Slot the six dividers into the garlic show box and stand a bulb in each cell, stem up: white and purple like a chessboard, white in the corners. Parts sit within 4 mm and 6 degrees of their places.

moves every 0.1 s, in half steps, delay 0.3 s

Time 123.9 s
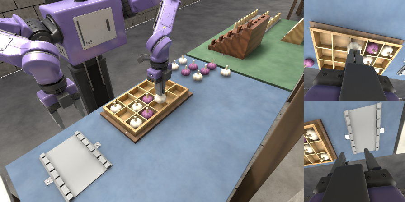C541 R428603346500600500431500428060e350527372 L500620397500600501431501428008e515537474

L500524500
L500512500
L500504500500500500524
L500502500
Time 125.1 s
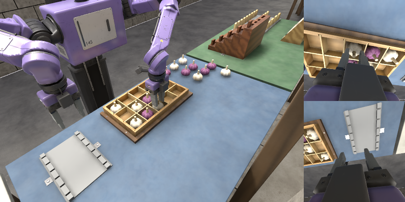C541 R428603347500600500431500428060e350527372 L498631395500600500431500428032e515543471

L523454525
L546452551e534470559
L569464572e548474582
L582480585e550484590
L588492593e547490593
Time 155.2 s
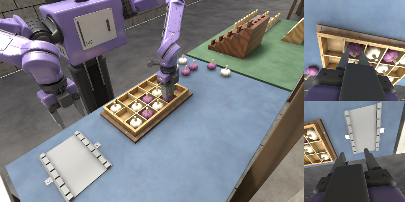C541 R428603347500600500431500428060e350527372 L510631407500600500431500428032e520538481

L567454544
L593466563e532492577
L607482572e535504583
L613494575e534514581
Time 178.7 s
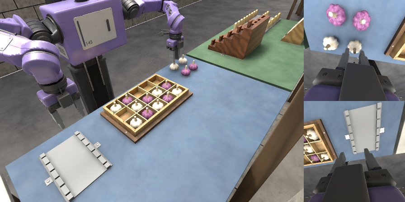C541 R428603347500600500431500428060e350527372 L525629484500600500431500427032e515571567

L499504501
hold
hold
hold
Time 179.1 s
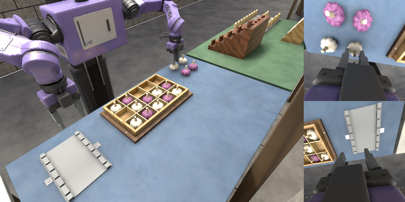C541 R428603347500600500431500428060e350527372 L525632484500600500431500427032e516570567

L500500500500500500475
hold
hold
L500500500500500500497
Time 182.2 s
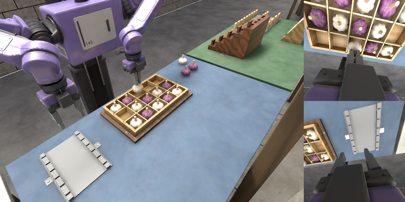C541 R428603347500600500431500428060e350528372 L474623420500600501431501427008e514525482

L501518499
L501508501500500500524
hold
hold
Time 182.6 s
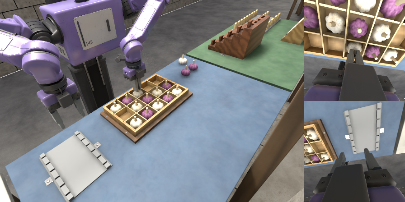C541 R428603347500600500431500428060e350527372 L474631419500600500431500428008e513529477

hold
L500500500
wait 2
L500484500
L506470503
L528454520
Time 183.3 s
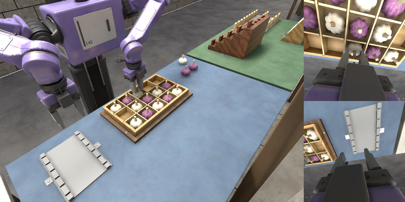C541 R428603347500600500431500428060e350527372 L474631419500600500431500428032e513530477

L557454542e535478574
L582464563e549488597
L597482573e553500607
L603494579e548506611
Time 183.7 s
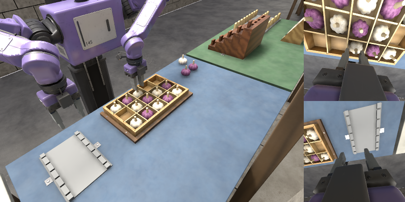C541 R428603346500600500431500428060e350527372 L477626421500600500431500428032e514527480

L606500579e543512614
L603500579e536518615
L604500577e527524615
L604500580e519528615
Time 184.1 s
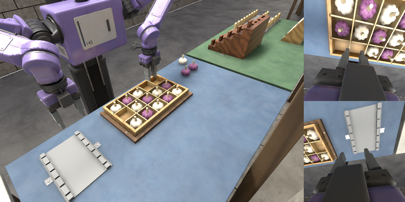C541 R428603347500600500431500428060e350528372 L493622433500600499431500427032e523526498

L606502579e512534613
L606502579e505538609
L604502577e499542603
L600504576
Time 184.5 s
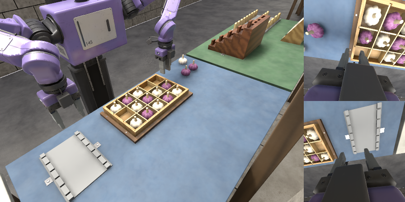C541 R428603347500600500431500428060e350528372 L512622447500600499431499428032e528531519

L595506570
L579512560
L563514548
L542516532
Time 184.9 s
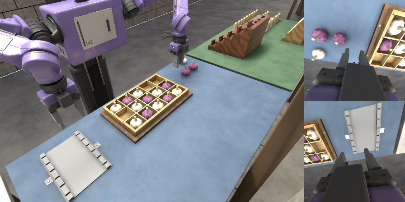C541 R428603347500600500431500428060e350528372 L530622460500600499431499428032e528538537

L525516518
L511512509
L504506502500500500500
hold
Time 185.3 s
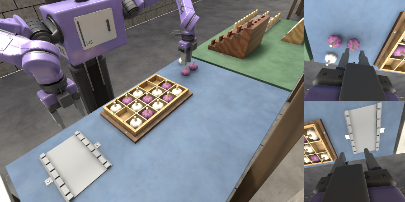C541 R428603347500600500431500428060e350528372 L540625468500600500431500428032e527543546

L500500500
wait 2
L499508499
L499516496
L499526496
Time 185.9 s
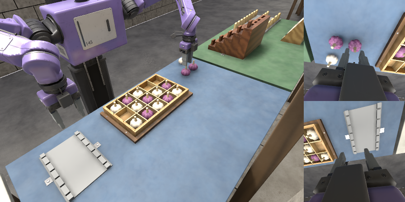C541 R428603347500600500431500428060e350527372 L541626468500600500431500428032e527544547

L499532496e507510490
L499528499
L500520500
L500510500
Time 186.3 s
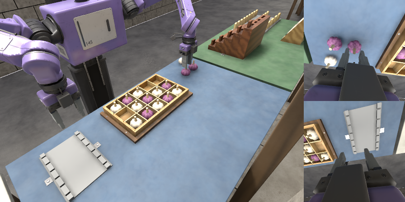C541 R428603347500600500431500428060e350527372 L541629468500600500431500428032e527544545

hold
hold
hold
L500500500500500500475
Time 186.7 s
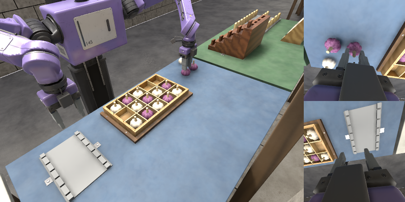C541 R428603347500600500431500428060e350527372 L540632468500600500431500428032e528545544

hold
hold
hold
hold
L500500500500500500497
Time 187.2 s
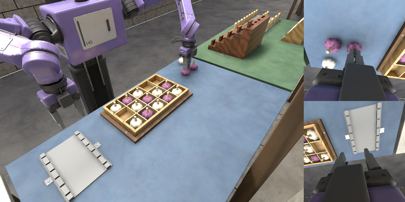C541 R428603347500600500431500428060e350527372 L540632468500600500431500428008e528545544

L500492500
L500476500
L492450494
L475424485
L448420466
L421438449e500452459
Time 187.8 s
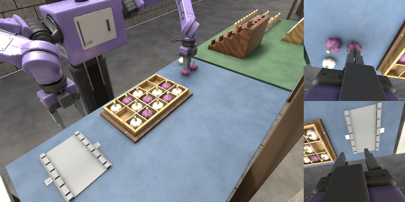C541 R428603347500600500431500428060e350527372 L541631468500600500431500428008e528545545

L401466434e504450432
L391486427e505450412
L387496425e501450400
L386500427e495454394
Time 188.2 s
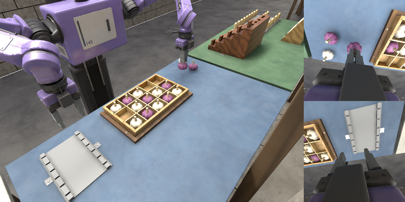C541 R428603347500600500431500428060e350527372 L533619463500600500431500428008e527539543

L386500427e488458389
L387502425e481464385
L391504427e477472386
L398510431e473482393
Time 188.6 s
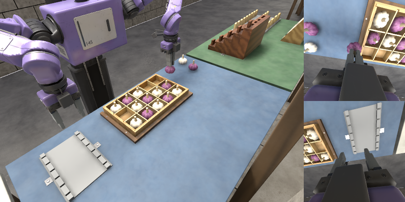C541 R428603347500600500431500428060e350527372 L514617450501600501431501428008e527530526

L414520444e474494406
L434534458e481506422
L458548474
L481558485
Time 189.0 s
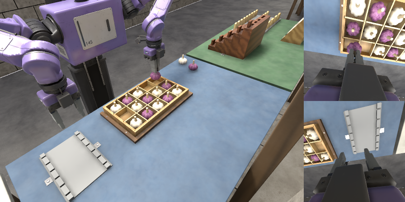C541 R428603347500600500431500428060e350527372 L495617437501600501431501428008e523524506

L494556494
L499544499
L500528500
hold
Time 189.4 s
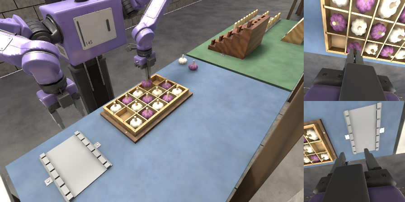C541 R428603347500600500431500428060e350527372 L486625431500600501431501428008e520525493

L501504499500500500524
hold
L503504500500500500500
hold
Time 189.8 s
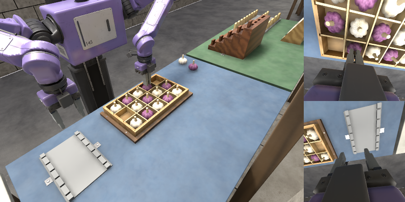C541 R428603347500600500431500428060e350527372 L485631431500600500431500428008e520528490

hold
L499498501
hold
hold
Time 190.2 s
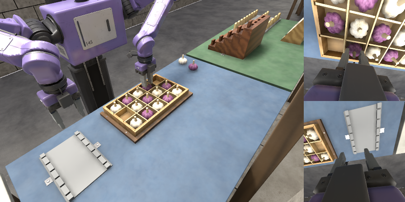C541 R428603347500600500431500428060e350527372 L486631431500600500431500428032e521528490

hold
L501484501e504498510
L506466506e505490526
L525454532e513482560
L548454562e522482595
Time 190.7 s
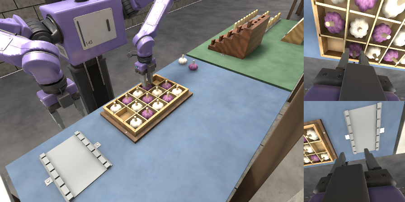C541 R428603347500600500431500428060e350527372 L486631431500600500431500428032e521528490

L569466589e528494625
L581482602e528508639
L584494608e522524648
L584500608e512538652
